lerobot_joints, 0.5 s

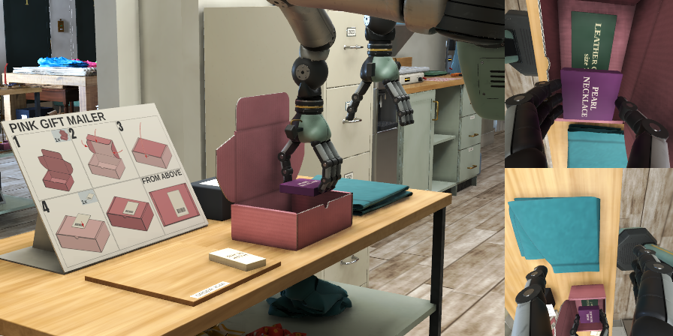R joints 131 52 -135 110 -72 18 -40, 496 -347 218, 0 -1 -100, -100 0 0, 126, tips 0 -75 145, 23 74 147, 0 74 147, -23 74 147. L joints 101 1 -114 85 -67 12 -5, 516 -41 107, 1 0 -100, 100 -1 1, 78, tips 0 50 145, 23 -47 146, 0 -46 146, -23 -46 146. Torso joints 749. Camera -315 1409 433, 55 -82 -18, -83 -56 0
{"right_j1.pos": 131.0, "right_j2.pos": 52.5, "right_j3.pos": -134.9, "right_j4.pos": 109.7, "right_j5.pos": -72.3, "right_j6.pos": 18.1, "right_j7.pos": -39.6, "right_grip.pos": 100, "right_thumb_x.pos": 0.0, "right_thumb_y.pos": -75.3, "right_thumb_z.pos": 145.1, "right_index_x.pos": 23.0, "right_index_y.pos": 73.7, "right_index_z.pos": 146.7, "right_middle_x.pos": 0.0, "right_middle_y.pos": 73.7, "right_middle_z.pos": 146.7, "right_ring_x.pos": -23.0, "right_ring_y.pos": 73.7, "right_ring_z.pos": 146.7, "left_j1.pos": 100.8, "left_j2.pos": 0.8, "left_j3.pos": -113.7, "left_j4.pos": 85.4, "left_j5.pos": -67.1, "left_j6.pos": 11.6, "left_j7.pos": -5.5, "left_grip.pos": 62, "left_thumb_x.pos": 0.0, "left_thumb_y.pos": 49.7, "left_thumb_z.pos": 144.9, "left_index_x.pos": 23.0, "left_index_y.pos": -46.6, "left_index_z.pos": 146.4, "left_middle_x.pos": 0.0, "left_middle_y.pos": -46.4, "left_middle_z.pos": 146.2, "left_ring_x.pos": -23.0, "left_ring_y.pos": -46.3, "left_ring_z.pos": 146.4, "t1.pos": 749.4}

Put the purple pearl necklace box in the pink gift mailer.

{"right_j1.pos": 131.0, "right_j2.pos": 52.5, "right_j3.pos": -134.9, "right_j4.pos": 109.7, "right_j5.pos": -72.3, "right_j6.pos": 18.1, "right_j7.pos": -39.5, "right_grip.pos": 100, "right_thumb_x.pos": 0.0, "right_thumb_y.pos": -75.3, "right_thumb_z.pos": 145.1, "right_index_x.pos": 23.0, "right_index_y.pos": 73.6, "right_index_z.pos": 146.8, "right_middle_x.pos": 0.0, "right_middle_y.pos": 73.6, "right_middle_z.pos": 146.8, "right_ring_x.pos": -23.0, "right_ring_y.pos": 73.6, "right_ring_z.pos": 146.8, "left_j1.pos": 95.6, "left_j2.pos": -0.3, "left_j3.pos": -116.5, "left_j4.pos": 82.9, "left_j5.pos": -64.1, "left_j6.pos": 7.7, "left_j7.pos": -6.5, "left_grip.pos": 50, "left_thumb_x.pos": 0.0, "left_thumb_y.pos": 27.1, "left_thumb_z.pos": 142.3, "left_index_x.pos": 23.0, "left_index_y.pos": -33.7, "left_index_z.pos": 145.7, "left_middle_x.pos": 0.0, "left_middle_y.pos": -31.5, "left_middle_z.pos": 145.4, "left_ring_x.pos": -23.0, "left_ring_y.pos": -33.4, "left_ring_z.pos": 145.6, "t1.pos": 749.5}
